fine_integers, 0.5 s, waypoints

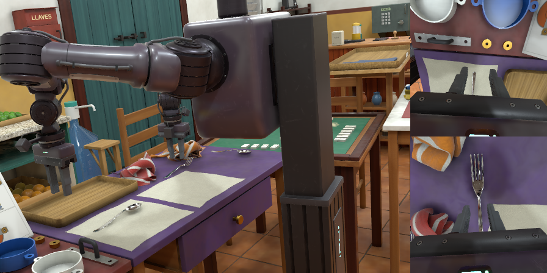R 502 -386 857, 0 0 -100, -100 0 0, 32. L 482 220 952, 0 0 -100, 99 -15 0, 40. Base. Camera -419 1076 1341, 46 -85 -24, -89 -45 -11
50195,-38571,85712,-22195,22189,15,3165,48180,21997,95196,23766,20528,45,3971,0,0,0

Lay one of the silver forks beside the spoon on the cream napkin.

50185,-37250,81690,-21999,22514,41,2865,48203,22010,95181,23767,20529,45,3971,0,0,0
